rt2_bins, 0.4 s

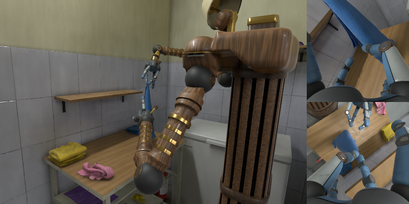R 641 -127 499, 0 40 -91, 97 23 10, 0, tips 0 -10 181, 116 0 177, 0 7 183, -116 0 177. L 589 1 250, 67 -72 -18, -73 -69 0, 41, tips 0 30 179, 146 0 157, 0 -30 179, -146 0 158. Base. Camera -207 993 592, 57 -80 -17, -81 -58 3

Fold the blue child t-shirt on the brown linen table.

0 128 128 128 128 128 128 255 128 128 128 128 128 128 128 128 128 128 128 128 159 125 128 130 130 95 215 128 126 128 128 128 129 128 130 128 128 127 128 128 128 128
